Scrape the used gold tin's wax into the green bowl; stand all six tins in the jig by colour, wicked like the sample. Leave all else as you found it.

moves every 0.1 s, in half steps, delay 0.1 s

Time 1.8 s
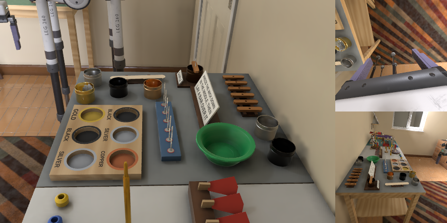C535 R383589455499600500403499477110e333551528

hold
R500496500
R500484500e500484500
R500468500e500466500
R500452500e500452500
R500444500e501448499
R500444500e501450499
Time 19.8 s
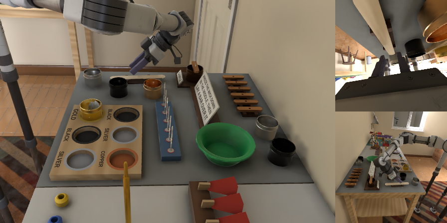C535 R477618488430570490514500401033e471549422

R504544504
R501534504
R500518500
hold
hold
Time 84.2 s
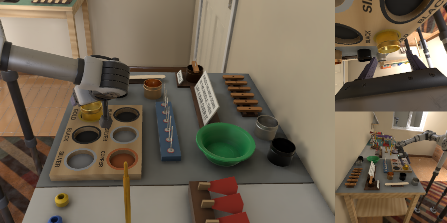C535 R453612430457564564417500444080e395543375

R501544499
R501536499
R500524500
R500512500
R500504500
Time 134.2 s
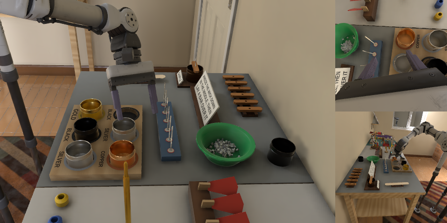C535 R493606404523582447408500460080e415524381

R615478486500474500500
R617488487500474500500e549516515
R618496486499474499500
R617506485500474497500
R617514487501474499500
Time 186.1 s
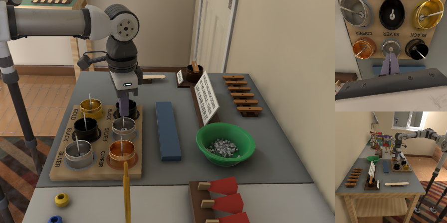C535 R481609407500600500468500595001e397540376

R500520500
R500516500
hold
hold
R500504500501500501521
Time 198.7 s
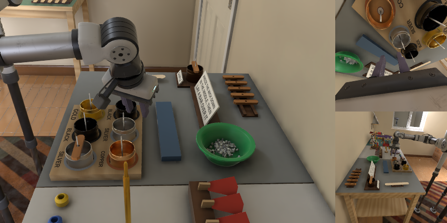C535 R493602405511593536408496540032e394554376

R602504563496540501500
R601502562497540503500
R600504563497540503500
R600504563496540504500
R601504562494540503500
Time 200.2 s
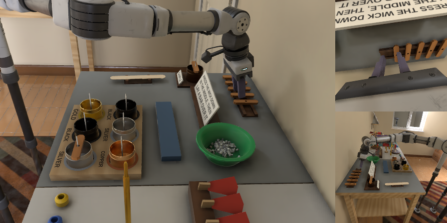C535 R566614451526596505485499599032e466549414

R535522520499516501500
R517512506
R506504500499502499500
R501500499
hold
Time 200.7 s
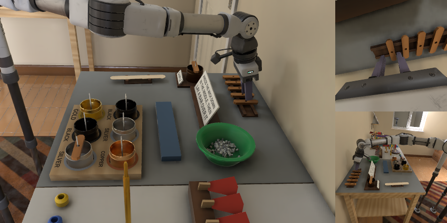C535 R573618455526597502494500600032e473551426

hold
R503518500
R506534503
R504540504
R503530503
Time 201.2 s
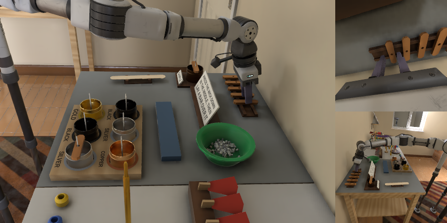C535 R574622455526597502494500600032e473553427

R500516500
hold
R500500500
R501500499500500500468
hold
hold
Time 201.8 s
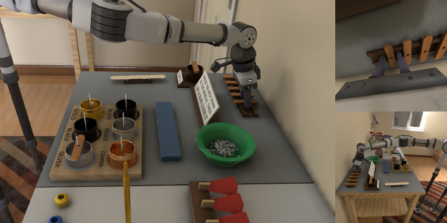C535 R574626455526597502494500600032e473555428

hold
hold
hold
hold
hold
R489476497
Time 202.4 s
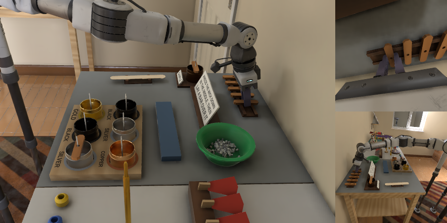C535 R574625455526597502494500600017e473555428

R475450491500504500500
R456430479500516500500
R436428469500530500500e460454425
R419434463500536500500e445454417
R409442461501536501500e439456420
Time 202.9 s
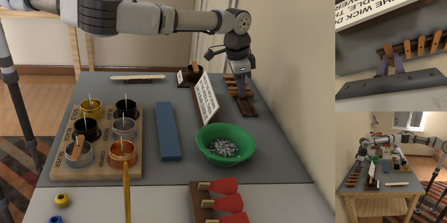C535 R566614452526596499504500600017e468547417

R408458460500536503500e442462431
R411468460500538503500e440468438
R408484460500540503500
R404492458501540501500
R400496457501542501500
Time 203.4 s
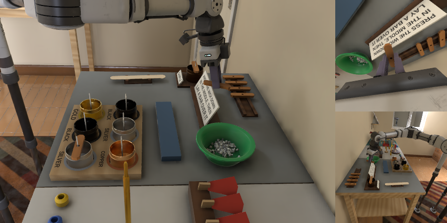C535 R545604443525596491532500595017e453538400

R396500455501542501500
R396500455499542501500
R396500455499542501500
R396500455501542501500
R396500455501542501500
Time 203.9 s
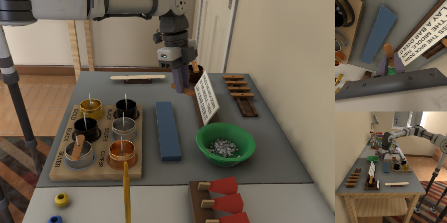C535 R517603431520596482566500575017e434533387

R396500455501542501500
R395500458499542501500
R395500458500542503500e413494474
R397500457500542503500
R396500455501542501500
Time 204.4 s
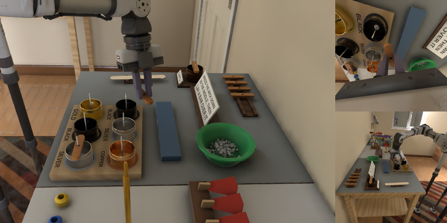C535 R490603420512596477588500547017e413530379

R397502457500540500500
R402500460500538500500
R412500464499534501500
R434500473499526501500
R457500483500518500500
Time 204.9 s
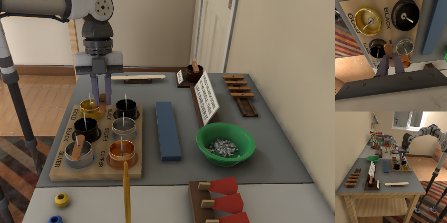C535 R465603410504597474599500514017e388528377

R479500492501510501500
R492500497
hold
hold
hold
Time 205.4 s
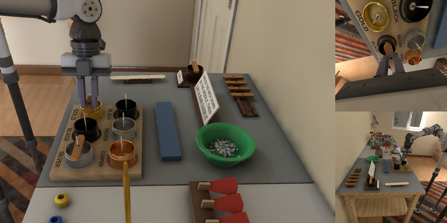C535 R459603407501597474600500506017e383528378

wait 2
R495502494
R488506490
R483508488
R485508490
R490510493
R496516496
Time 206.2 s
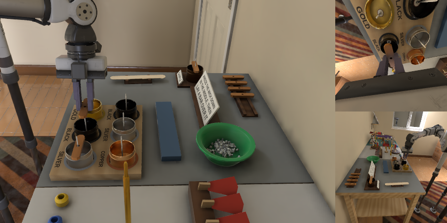C535 R457605405501597474600500506017e379528378

R500522500
R501528499
R500534500
R500536500
R501530501
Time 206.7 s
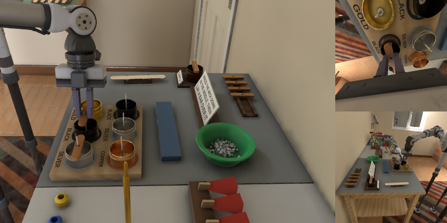C535 R456611405501597474600500506017e379531377

R500522500500500500510
R500512500
hold
hold
hold
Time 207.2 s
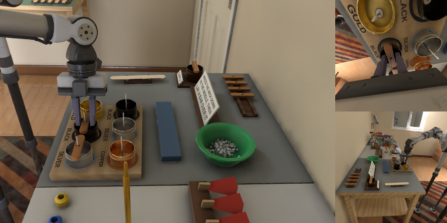C535 R456616405501597474600500506027e380534377

hold
R500484500
R500468500
R500450500
R504442502500498500505
R521450511499494499500
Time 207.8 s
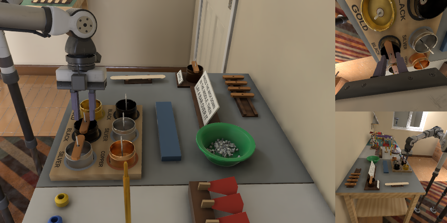C535 R456610405501597474600500506027e379531377

R544468521499488499500
R567486534499476499500
R581494540497466497500
R592500546496462496500
R600502549496460496500
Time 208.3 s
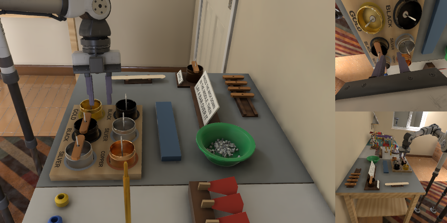C535 R468602411507596474598499521032e391527377

R604502553499460496500
R604502553499460496500
R603502555497460494500
R603502552496460496500
R604500553496460496500
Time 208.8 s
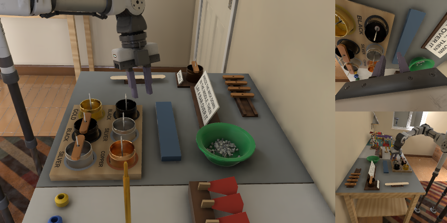C535 R494603424519595476584497554032e416530380

R604500553496460496500
R603502555497460494500
R601502553497460494500
R601502553497460494500
R601502553497460494500
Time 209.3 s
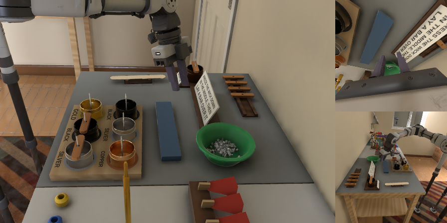C535 R521603438529594481561497579032e437533389

R601506553499460496500
R601512553497460497500
R598520553496462496500
R598528553497462494500
R597538552497462494500
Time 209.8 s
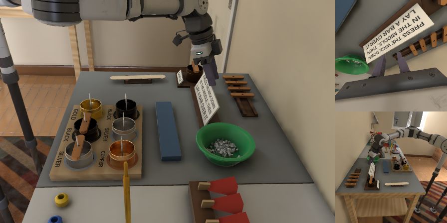C535 R546605451537592490530498595032e455538402

R593544550499464496500
R583546546499468496500
R571542538499472496500
R553532527499480496500
R535520517500486497500
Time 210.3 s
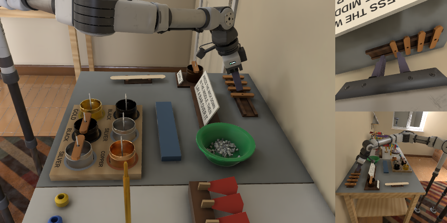C535 R568615464541591500500499600032e468548418

R517510506
R507502502499498499500
hold
R500500500
hold
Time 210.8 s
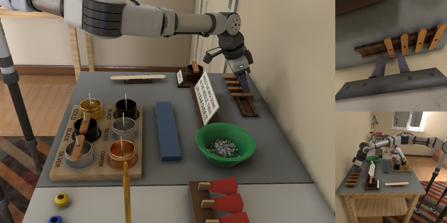C535 R573618466542591502494500600032e471551422

hold
R499518499
R497534500
R497540500
R499530501
hold
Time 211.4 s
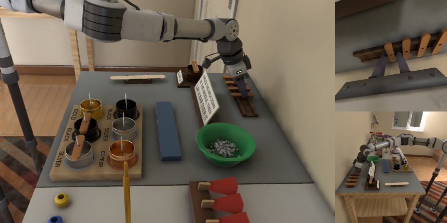C535 R573623466542591502494500600032e470553422

R499506501
hold
R500500500500498500468
hold
hold
hold
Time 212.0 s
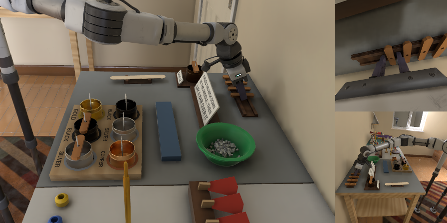C535 R573625466542591503493500600024e470554422

hold
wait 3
R490476495
R475452491500498500500
R453430481500484500500
R433426478501470501500
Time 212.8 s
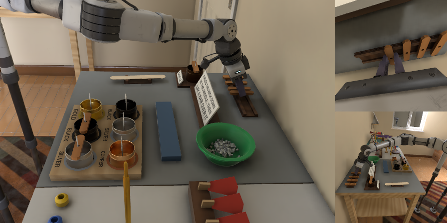C535 R571621465542591503493501600017e469552419

R418432470501466501500
R408442468501466501500
R404458467501464501500
R402470468501460501500
R401484467501460501500
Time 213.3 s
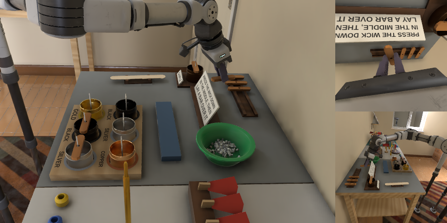C535 R550605458540591514466501594017e453543399

R397490465501458501500
R391496465501458501500
R390496463501458501500
R388498462500458500500
R388498462500458500500
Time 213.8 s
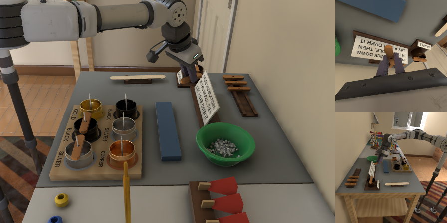C535 R524603449532591527435500576017e430543384

R388498462501458501500
R388498462501456501500
R388500462501456501500
R387500460501458501500e394522486
R387500460501458501500
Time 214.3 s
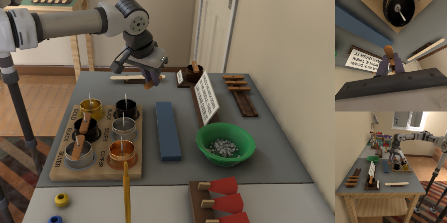C535 R495602440521591536412501548017e404547376

R387500460501458501500
R388500459500456500500
R390502458500458500500
R397502462501460501500
R409502467501466501500
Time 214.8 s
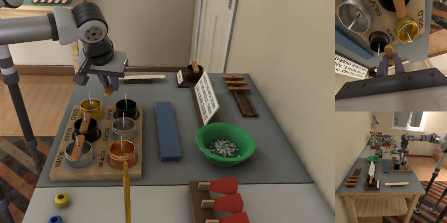C535 R467603430507591541401501514017e378551376

R430502475501474501500
R453502481500482500500
R476502489500490500500
hold
R500500500
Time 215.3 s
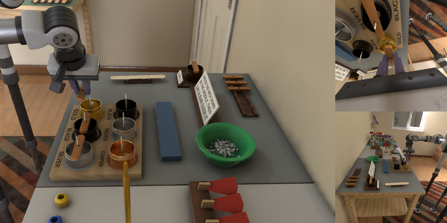C535 R451603424498591542400500494017e364552379

hold
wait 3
R507504510
R512506519
R516506523
R515506522
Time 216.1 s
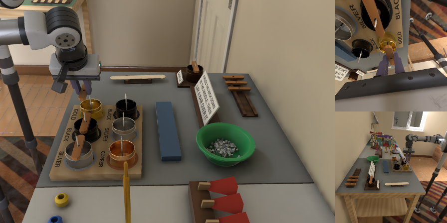C535 R452604426497591542400500494017e366552379

R508510514
R503516506
R500522500
R500528500
R500534500
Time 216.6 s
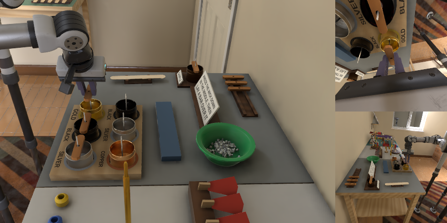C535 R454607429497591542400500494017e369553378

R500536500
R500530500
R500522500499500501510
R500512500
R500506500500500500500
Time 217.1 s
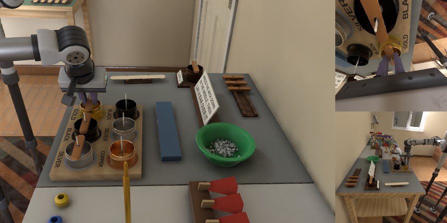C535 R454615429497591542400500493017e369557378

hold
hold
hold
hold
hold
R500484500
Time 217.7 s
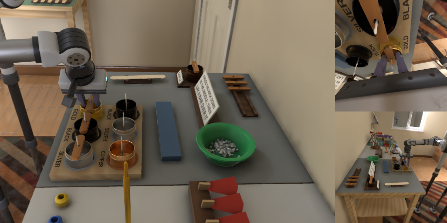C535 R454615429497591542400500493027e369557379

R501466499
R500450500
R503442500500498500505
R519452509499494499500
R540468517496490496500
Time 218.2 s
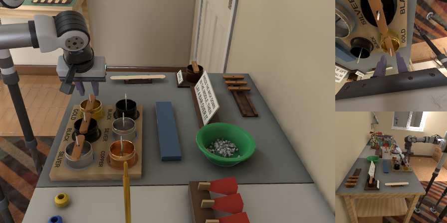C535 R455605429497591542400500493027e370553378

R559486525493480493500
R570494528490472490500
R581500531489466488500
R588502536489466485500
R592502537489466485500
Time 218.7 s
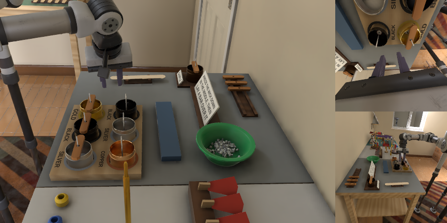C535 R471602435496594534404506471032e390550375

R593502539489466485500
R593502539486466485500
R595502538488466484500
R593502536489466485500
R593502536489466485500
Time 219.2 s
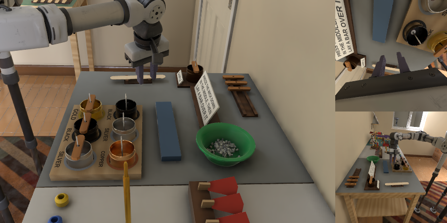C535 R495602445499597524419513443032e419547380

R593502539488466487500
R593502539488466487500
R595502538489466485500
R595502538488466484500
R595502538488466484500
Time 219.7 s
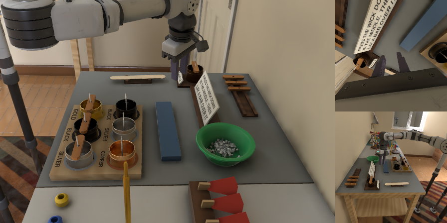C535 R519603455504599515441514420032e443546391

R595504538488466484500
R593508536489466485500
R592514537488466487500
R593522536488466487500
R595530538489466485500
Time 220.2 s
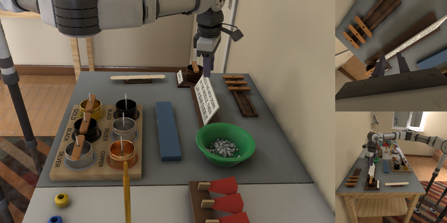C535 R543605465512599507470510405032e460545407

R595540538489466485500
R595546538488466484500
R585546533489470485500
R573542528492474488500
R553532519495482491500
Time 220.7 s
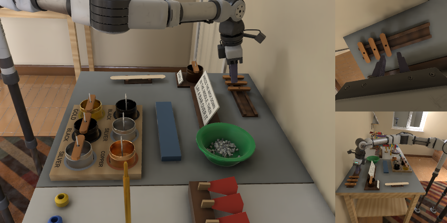C535 R566614474522597502498503400032e473550427

R536522513496488493500
R518512505
R506504500499498499500
R500500497
hold
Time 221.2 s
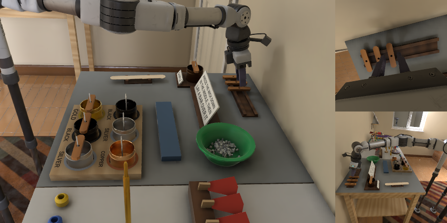C535 R572618476525597502506500400032e477553436

hold
R500518500
R497534500
R497540500
R497528500
R499516501
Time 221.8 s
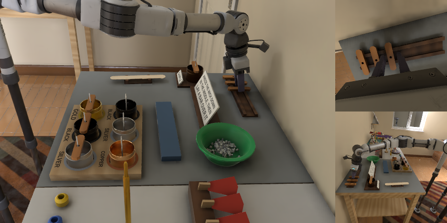C535 R572624476526597501506500400032e477555436

hold
hold
R500500500500500500468
hold
hold
hold
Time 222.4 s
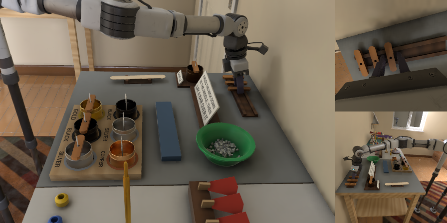C535 R572625476526597502506500400025e477556437

hold
hold
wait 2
R490476490
R481452477
R462434453500506500500
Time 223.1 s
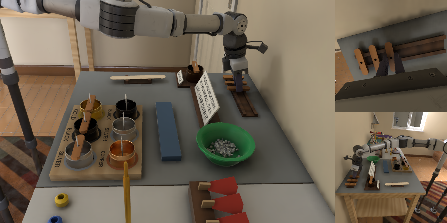C535 R571623475526597501506500400017e476555435

R446436439500512500500
R435440427500514500500
R431446422501512501500
R427456418501512501500e435474410
R425466417501512501500e428482414
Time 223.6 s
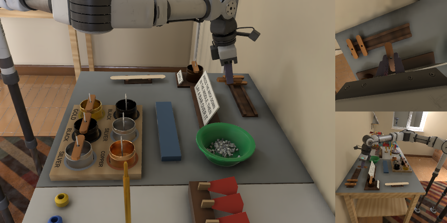C535 R556608459526596499497500400017e466545414

R423478414500514503500e427486421
R424488412500514503500
R423494411500514500500
R420500411500514500500
R421500412500514500500
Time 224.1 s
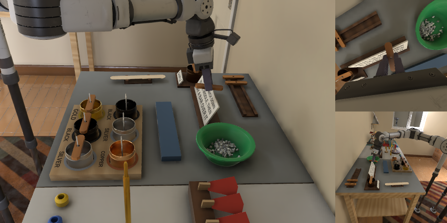C535 R537604437526596496485500401017e447542394

R423500414500514503500
R423500414500514503500
R421498412500512500500
R421498412500512500500
R421500412500514500500e402502471
